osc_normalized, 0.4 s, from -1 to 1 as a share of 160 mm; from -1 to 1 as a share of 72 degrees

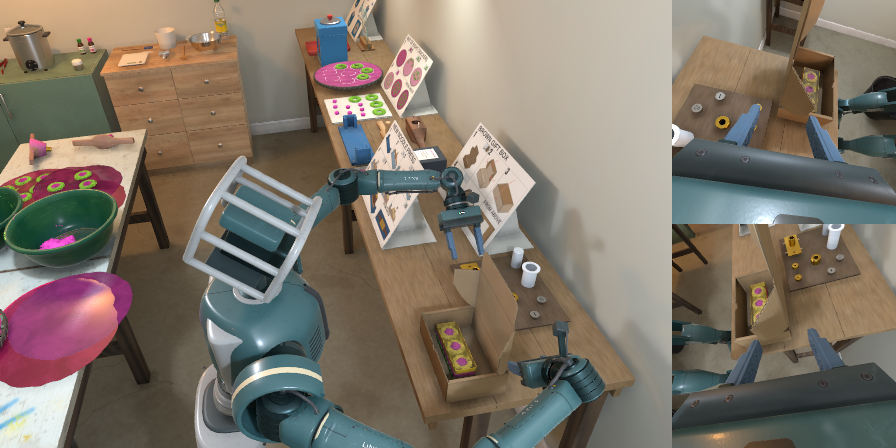R 579 -152 205, -1 73 -69, 100 0 0, 64. L 580 222 211, 2 -73 -68, -100 -2 -1, 65. Base. Camera 103 -817 1156, 9 79 -60, 99 -16 -6

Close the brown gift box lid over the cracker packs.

[-0.045, 0.281, -0.108, 0.113, 0.007, -0.007, -0.17, -0.039, -0.269, -0.115, -0.113, 0.008, -0.018, -0.17, 0.000, 0.000, 0.000]
